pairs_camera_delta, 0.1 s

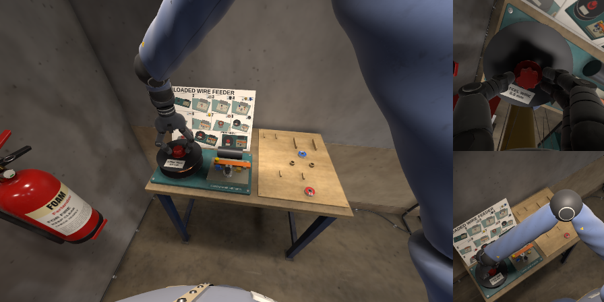R -210 -11 720, 1 71 71, 96 -19 18, 52, tips 0 -38 176, 15 37 178, -15 36 178. Camera 613, 0 -71 -71

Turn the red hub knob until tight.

position x=+0 y=+0 z=+0 rotation rx=-0.1 ry=-15.4 rz=-14.9 grip=+1 thumb thumb_x=+0 thumb_y=+0 thumb_z=+0 index index_x=+0 index_y=+1 index_z=+0 middle middle_x=+0 middle_y=+1 middle_z=+0
